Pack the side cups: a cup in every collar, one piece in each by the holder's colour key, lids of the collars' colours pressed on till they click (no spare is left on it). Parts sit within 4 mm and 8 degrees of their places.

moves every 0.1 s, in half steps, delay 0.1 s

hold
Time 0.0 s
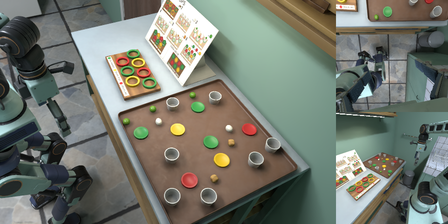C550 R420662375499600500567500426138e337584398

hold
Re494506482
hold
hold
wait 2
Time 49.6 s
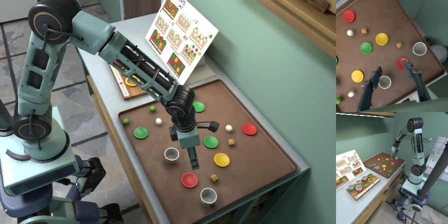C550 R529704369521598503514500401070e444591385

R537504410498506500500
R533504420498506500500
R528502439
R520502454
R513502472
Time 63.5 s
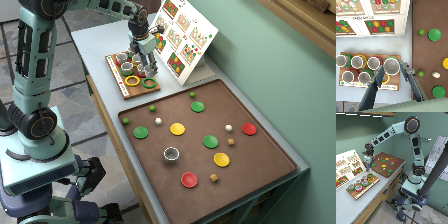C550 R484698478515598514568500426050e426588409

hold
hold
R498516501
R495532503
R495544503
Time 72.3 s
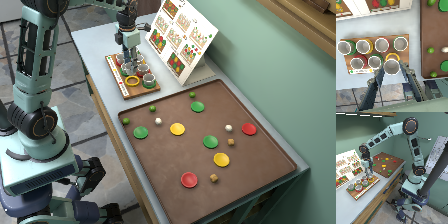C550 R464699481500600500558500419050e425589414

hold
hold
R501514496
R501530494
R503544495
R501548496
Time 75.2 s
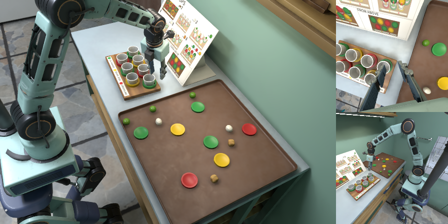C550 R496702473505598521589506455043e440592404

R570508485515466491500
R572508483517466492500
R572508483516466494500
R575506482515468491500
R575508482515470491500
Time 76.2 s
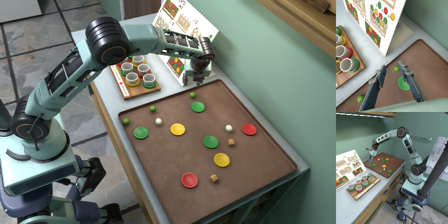C550 R532705465497590543600501505043e466608392

hold
hold
hold
hold
hold
R500514502500500500493
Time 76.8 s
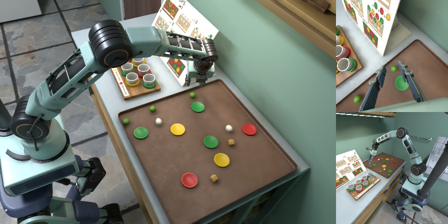C550 R533705465498590544600500505043e466608392

R499530504
R499546504
R500552502
R500546500
R500536500
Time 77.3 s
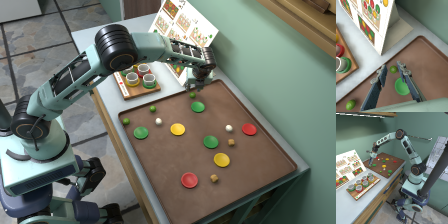C550 R533716466497590544600501505036e470613392

R500522500
R498512500500500500488
R498506500
R500504500
hold
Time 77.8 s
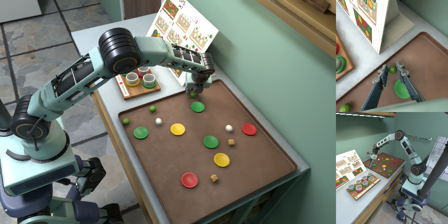C550 R533720466498590544600500505027e471614393

hold
hold
R500482500
R500458500
R495434505
R488424514500502500500
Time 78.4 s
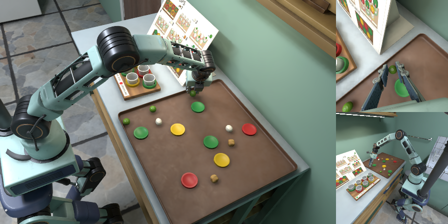C550 R533714465498590544600500504027e468610392

R467426531500504500500
R444438550500504500500
R428462564500504500500
R423482569500504500500
R422494571500504500500
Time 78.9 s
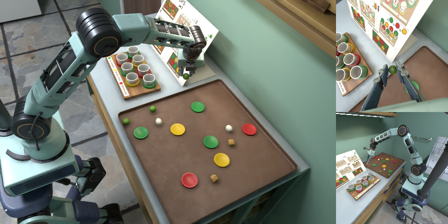C550 R520699478500590544600500501027e456600397

R422498571502506500500
R420500570501506502500
R421498569500506502500
R420498570500504500500
R422498571500504498500
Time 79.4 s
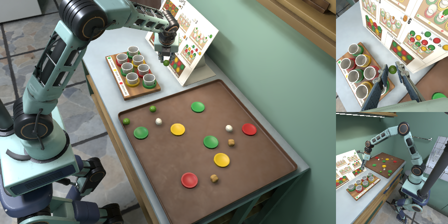C550 R498698497502590543600500495027e446596406

R420500570500506500500
R420500570502506500500
R420498570502504500500
R420498570500504500500
R428500564500504500500
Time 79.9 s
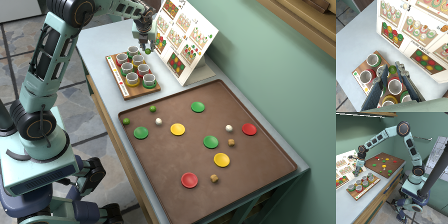C550 R476698516504590544600500491027e437596418

R436500558
R449498545
R461500533
R476500521
R489498510
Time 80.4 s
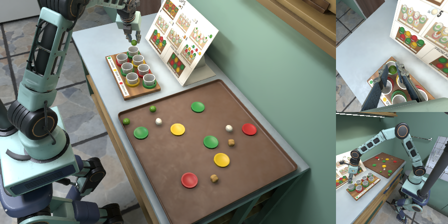C550 R462698529505590543599500489027e432597425

R497498503
hold
R500500500500502500500
hold
hold
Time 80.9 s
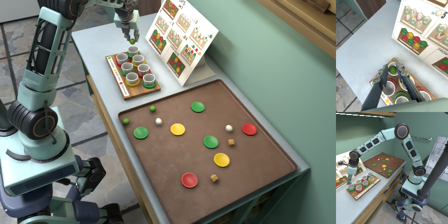C550 R461698530505590544599500488027e431597425

hold
R500512500
R500524500
R500536500
R500538500
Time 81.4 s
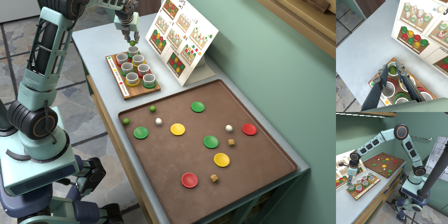C550 R461702530505590543599500488027e432598427

R500534500
R500526500
R500518500
R500510500500500500510
hold
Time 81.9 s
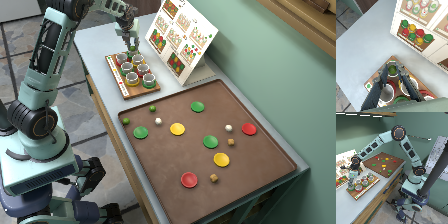C550 R461709530505590544599500488029e434601429

hold
R500500500
hold
hold
hold
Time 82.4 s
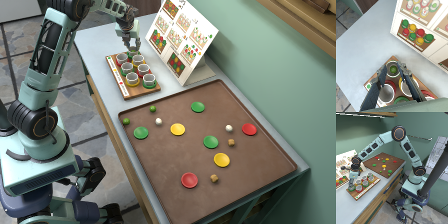C550 R461709530505590544599500488037e434601429

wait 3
R500480498
R500460492500500500506
R503454466498504501500
R502464435495512503500
R506478411493520504500
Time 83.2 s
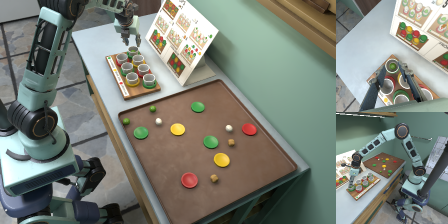C550 R461701522506591542599501484043e430595421

R506494396490526508500
R507506392487530509500
R505508392485532511500
R504508394485534511500
R506508396485534511500
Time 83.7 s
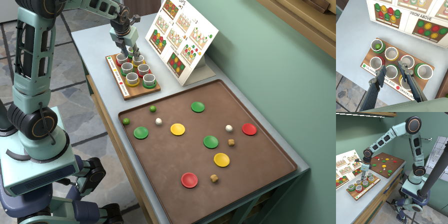C550 R463701494509595530590505457043e422587408

R505508398485534511500
R505510398485534511500
R505510398485534509500
R505508400485534509500
R506506396485534511500
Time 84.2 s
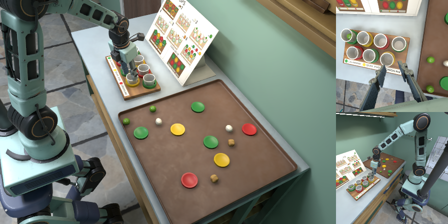C550 R464703466508598516571506430043e416583398

R504508394485534511500
R505508392485532509500
R505508392485530509500
R504508402488526507500
R503508414490522506500
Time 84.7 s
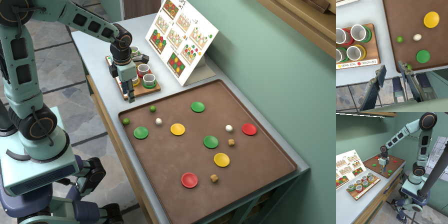C550 R465705438502600503548502412043e412581390

R504506429493514504500
R503504447
R502502469
R500500485
R501500494
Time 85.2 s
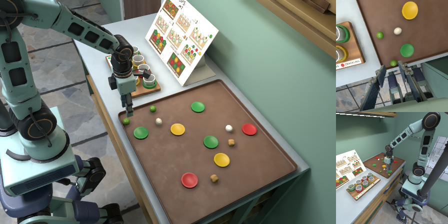C550 R465706426500600500543500410043e410580387

hold
hold
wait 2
R502514500
R502530500
R502546499
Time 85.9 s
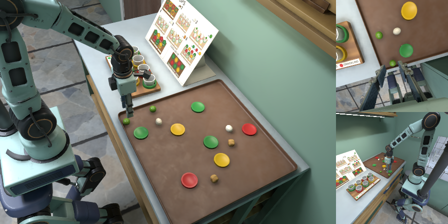C550 R466708425500600500543500410043e412581389

R500552498
R500546498
R500536500
R500524500
R500512500500502500481
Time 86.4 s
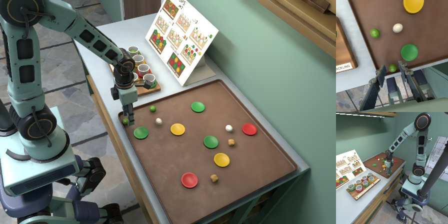C550 R466720425500600500543500410043e419583395

R500506500
hold
hold
R500500500
hold
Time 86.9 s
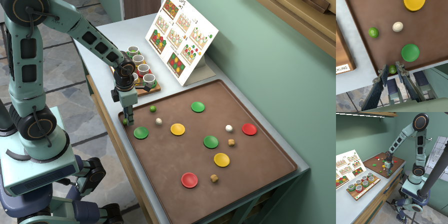C550 R466721425500600500542500409027e420583395

R500500500500500500497
R500500500500500500497
R500500500500500500497
hold
R500500500500500500497
R500500500500500500497
R500500500500500500497
R500500500500500500497
R500496500500500500497
R500480500
R500458502
R498436508500498500500
R499424518500494500500
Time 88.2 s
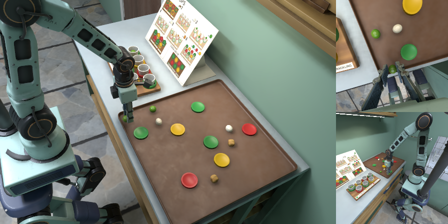C550 R466713426500600500542500409027e414581390

R496426547500492500500
R493438577500490502500
R492464597500488502500
R491486607500486502500
R488498611500486500500
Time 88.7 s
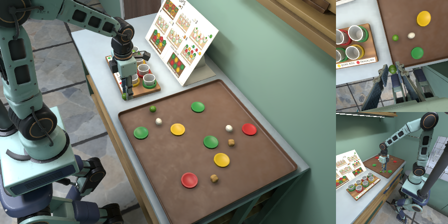C550 R464699446500600499551499414027e414582393

R488500611502486500500
R488500611502486500500
R490500611502486499500e523522566
R491502609502486499500
R489500609502486499500
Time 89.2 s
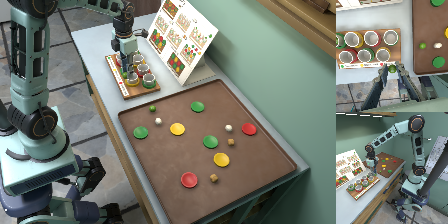C550 R461699476500600499562499422027e421587411

R491500599502490500500
R492500589502492500500
R493502568
R493502552502498499500
R496500532
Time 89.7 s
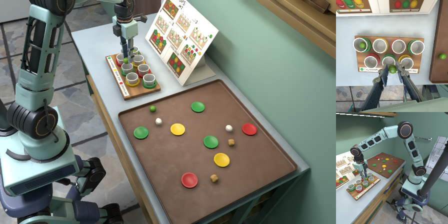C550 R459699498500600499567499426027e426595425

R500500515
hold
hold
hold
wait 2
R498510500
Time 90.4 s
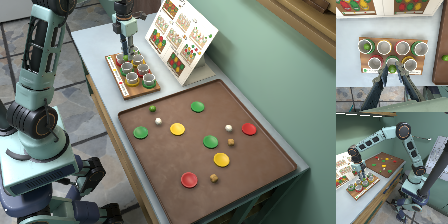C550 R459699500500600500567500426027e426596426

R499522498
R499534498
R499538498
R499534498
R500524500
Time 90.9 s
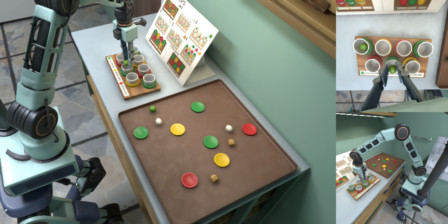C550 R459707499500600500567500426027e427597428

R500516500
R500510500500498500510
R500506500
hold
hold
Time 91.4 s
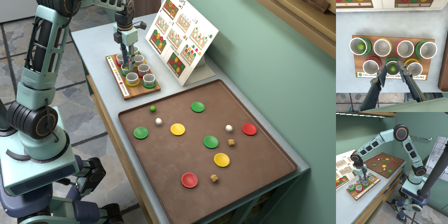C550 R459710499500600500568500426037e428598429

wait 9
R500480498
R504460493500502500506
R514456477500510500500
R525466457500518498500
R530482448501526496500
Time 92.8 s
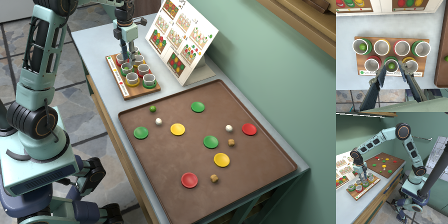C550 R461702496501600500564500423043e426594423

R531492444500534494500
R530500448500536494500
R529502450500536494500
R527504451500538494500
R526504455500538494500
